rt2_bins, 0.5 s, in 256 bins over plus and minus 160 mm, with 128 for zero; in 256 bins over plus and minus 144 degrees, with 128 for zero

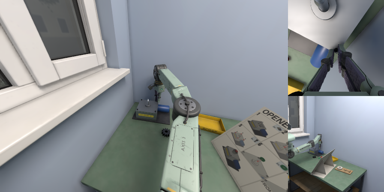R 911 119 102, 6 0 -100, 80 59 5, 9. Base. Camera 242 27 535, 82 26 -51, 30 -95 0

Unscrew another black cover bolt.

0 130 133 129 126 130 180 239 128 128 128
